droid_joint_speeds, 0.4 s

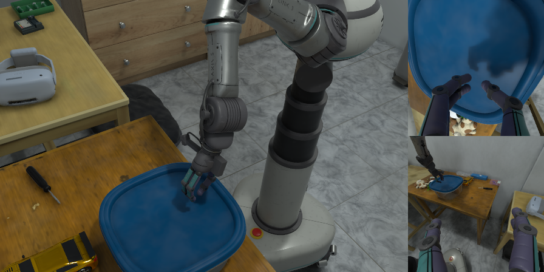R joints 146 65 52 137 -50 -20 69, 278 -61 346, 33 85 -41, 94 -33 6, 83, tips 0 -50 96, 8 49 97, -8 49 97. L joints 133 20 -61 115 -94 31 101, 200 483 149, 19 27 -94, -58 -75 -33, 12, tips 0 12 96, 8 -11 97, -8 -11 97. Torso joints 302. Camera 92 963 760, 14 -71 -69, -97 -23 3

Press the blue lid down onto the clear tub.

[0.00, 0.00, 0.00, 0.00, 0.00, 0.00, 0.00, 0.00, 0.000, 0.000, 0.000, 0.000, 0.000, 0.000, 0.000, 0.000, 0.000, -0.37, 0.15, 0.17, -0.56, -0.06, -0.03, 0.53, 1.00, 0.000, -0.017, -0.001, 0.000, 0.016, -0.001, 0.000, 0.016, -0.001, 0.000]
